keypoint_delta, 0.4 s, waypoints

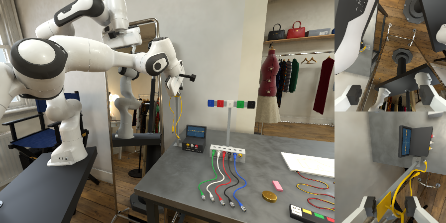R 65 93 834, 32 85 41, -34 51 -79, 40. L -221 -107 845, 7 99 -11, -98 10 20, 80. Camera 1264, -1 24 97, 100 4 0

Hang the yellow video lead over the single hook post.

R501498499
